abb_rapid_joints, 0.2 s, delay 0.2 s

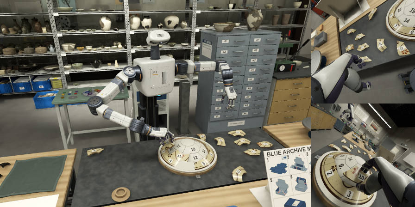R joints 48 58 -65 96 122 -35 -62, 547 -164 111, 15 41 -90, 39 81 44, 39, tips 15 19 124, 24 73 125, 7 72 125, -10 42 56, -22 42 51. L joints 79 80 -76 117 79 -80 37, 447 368 213, -34 1 -94, -94 0 34, 54, tips 15 -12 124, 24 -81 125, 6 -81 126, -10 -40 66, -21 -39 59. Torso joints 771. Base. Camera 1514 -698 849, -83 39 -40, 44 90 -2
T_ROB_R: MoveAbsJ [48.3,57.5,-64.7,96.0,122.1,-35.0,-61.7], vmax, fine, tool0;
T_ROB_R: g_MoveTo 38.8;
T_ROB_R: Set_thumb [15.3,19.2,124.3];
T_ROB_R: Set_index [23.8,73.4,125.3];
T_ROB_R: Set_middle [6.9,72.5,125.4];
T_ROB_R: Set_ring [-9.9,42.2,56.0];
T_ROB_R: Set_little [-21.8,41.8,51.0];
T_ROB_L: MoveAbsJ [78.8,80.2,-75.7,117.1,79.3,-80.2,37.1], vmax, fine, tool0;
T_ROB_L: g_MoveTo 53.6;
T_ROB_L: Set_thumb [14.7,-12.3,124.3];
T_ROB_L: Set_index [24.0,-80.8,125.3];
T_ROB_L: Set_middle [6.4,-81.1,125.5];
T_ROB_L: Set_ring [-9.9,-40.2,65.8];
T_ROB_L: Set_little [-21.1,-39.5,59.4];
Set_torso [770.8];
Set_base [0.0,0.0,0.0];

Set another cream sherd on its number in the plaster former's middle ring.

T_ROB_R: MoveAbsJ [48.3,55.3,-66.5,94.1,122.4,-33.6,-62.8], vmax, fine, tool0;
T_ROB_R: g_MoveTo 24.3;
T_ROB_R: Set_thumb [15.9,30.3,122.4];
T_ROB_R: Set_index [22.7,68.1,124.5];
T_ROB_R: Set_middle [5.6,66.4,124.0];
T_ROB_R: Set_ring [-10.0,42.4,55.9];
T_ROB_R: Set_little [-21.4,41.8,50.8];
T_ROB_L: MoveAbsJ [79.0,80.2,-75.6,117.1,79.4,-80.5,37.1], vmax, fine, tool0;
T_ROB_L: g_MoveTo 53.8;
T_ROB_L: Set_thumb [14.7,-12.6,124.3];
T_ROB_L: Set_index [23.9,-80.4,125.3];
T_ROB_L: Set_little [-20.8,-39.5,59.5];
Set_torso [769.3];
